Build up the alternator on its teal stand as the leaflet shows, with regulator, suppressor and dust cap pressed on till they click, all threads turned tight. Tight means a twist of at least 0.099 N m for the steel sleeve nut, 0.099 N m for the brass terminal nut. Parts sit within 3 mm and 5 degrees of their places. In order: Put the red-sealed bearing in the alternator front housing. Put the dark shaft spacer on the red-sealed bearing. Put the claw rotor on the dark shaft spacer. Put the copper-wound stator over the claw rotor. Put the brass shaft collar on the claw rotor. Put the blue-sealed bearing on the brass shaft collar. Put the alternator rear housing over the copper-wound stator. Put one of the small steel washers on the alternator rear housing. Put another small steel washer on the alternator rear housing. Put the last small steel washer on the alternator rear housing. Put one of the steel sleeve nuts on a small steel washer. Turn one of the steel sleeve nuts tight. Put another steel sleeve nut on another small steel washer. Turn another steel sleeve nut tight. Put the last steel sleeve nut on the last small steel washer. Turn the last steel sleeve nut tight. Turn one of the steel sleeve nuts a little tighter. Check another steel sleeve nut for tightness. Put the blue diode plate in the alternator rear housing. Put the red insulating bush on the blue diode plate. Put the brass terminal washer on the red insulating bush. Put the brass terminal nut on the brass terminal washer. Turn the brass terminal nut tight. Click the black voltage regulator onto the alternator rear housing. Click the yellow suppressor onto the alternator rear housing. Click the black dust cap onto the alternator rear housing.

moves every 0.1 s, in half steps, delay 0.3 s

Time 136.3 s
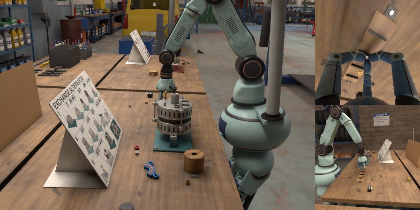C519 R511623601500600500401500510009t500486632i511505633m489505633e560488597

R484438410498510499500
R482438410498510499500
R482440410498510499500
R482440410498510499500
R483440412498510499500
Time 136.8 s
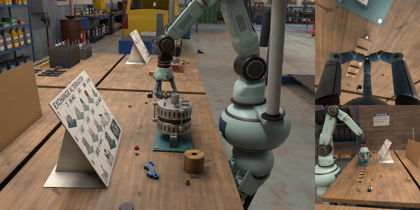C519 R506606579500600501402500519009t500486632i511505633m490505633e570483589

R482440410498510499500
R481440412498510499500
R482440410498510499500
R483450412498510499500t500503498i494498497
R485486424498512499500
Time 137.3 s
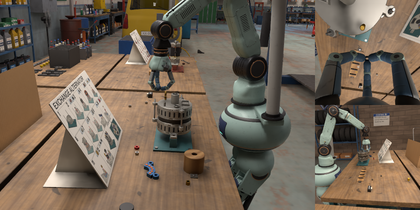C519 R502589555500600501404500529009t500486632i511505633m490505633e572483583

R487522440497512501500
R493540466497508501500
R498540490498506499500
R500524500
hold
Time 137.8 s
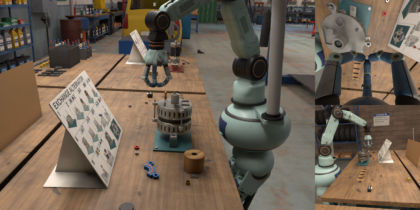C519 R497582533500600500408500538009t500486632i511505633m489505633e567487575

hold
hold
hold
hold
hold
R502518501
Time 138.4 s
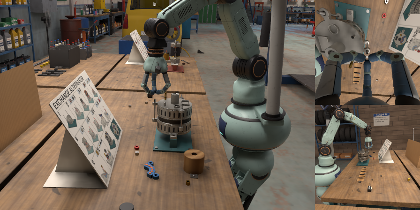C519 R497588532501600499409501541009t500486632i511505633m489505633e565488574

R502532501
R502532501
R502524501
R500514500501500503500
hold
R502500501500500500500
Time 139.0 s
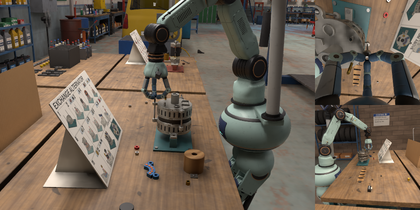C519 R497593532501600500409501541009t500486632i511505633m490505633e563489573

hold
R500502500
R500512500
R500520500t500502499i496499498m504498497
R500514500t500501500i499499499m501499499
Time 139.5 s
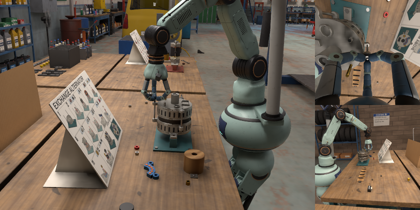C519 R497594532500600500409500541009t500486632i511505633m490505633e563489573

Rt500499500i501501500m499501500
Rt500497499i503502500m497502500
Rt500494500i505503501m495503501
Ri509506500m490506500
Rt500496501i509506501
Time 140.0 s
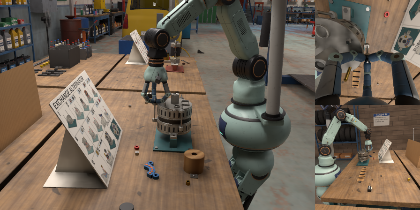C519 R497597532500600500409500541010t500486632i511505633m490505632e562490572

Ri505504500m496503500
Rt500497501i501501500m500501500
Ri499500500m501500500
hold
Rt500498502i499499500
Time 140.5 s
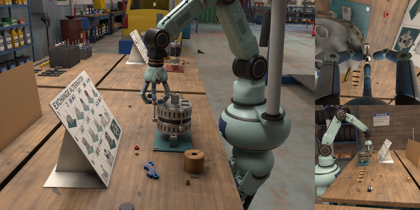C519 R497597532500600500409500541028t500479632i520511633m481511632e562490572

hold
R500498500t500499501
R500480500t500502499i496498498m504498498
R499460502t500505497i493496496m507496496
R496446509500498500500t500508496i490495494m510494494
R489448521t500499502i502501502m498501502
R475478544500496500500t500497503
R464514563500492500500
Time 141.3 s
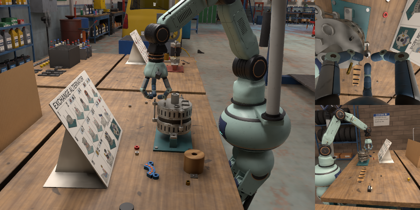C519 R497591532500600500409500541018t500482631i514508630m486508630e564489573

R458536578500488500500
R459544587502488501500i501501500
R470548591502488501500
R487550592502488501500
R506548594502488501500
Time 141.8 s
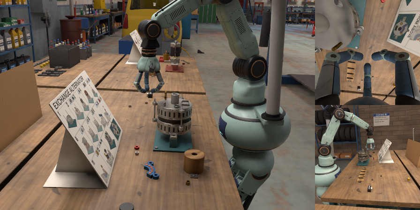C519 R489591548500600499406500534023t500480633i517509633m483510632e562489578

R520548589502490501500
R530548587500490500500
R537550587500488500500
R538550588502488501500
R539548586502490501500
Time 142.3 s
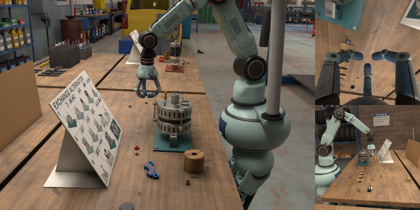C519 R489605572500600500403500524024t500480633i517510633m483510633e558490586

R539548586502490501500
R537548586502490501500
R535546580503490499500
R530540572503490499500
R525530554
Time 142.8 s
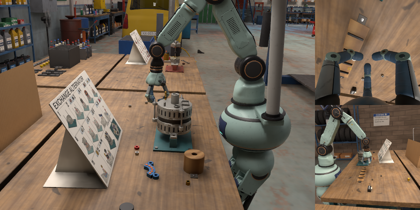C519 R500618596500600499401500514024t500480633i517510633m483510633e558489594

R517520538500496500500
R507510518
hold
hold
hold
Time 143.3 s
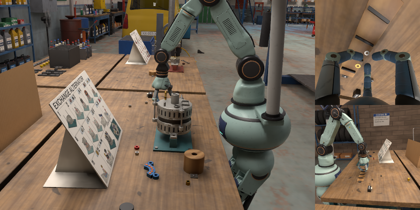C519 R506626611500600499400500507024t500480633i517510633m483510633e556492602

hold
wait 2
R500516500
R500532500
R499534502
R500528500
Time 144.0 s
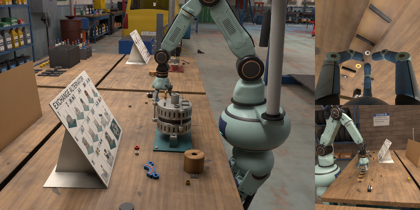C519 R506626611500600500400500507024t500480633i517510633m483510633e555492602

R500516500502500501500
hold
Rt500499500
hold
Rt500504500i496498500m504498500
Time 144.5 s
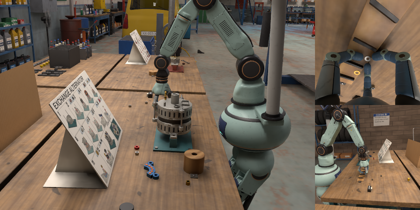C519 R506633611500600500400500507023t500481632i517510632m483510632e550495603

hold
Ri496498500m504498500
Rt500503500i496498500m504498500
Rt500503501i496498501m504498501
Rt500503501i496498501m504498501
Rt500504500i496497500m504497500
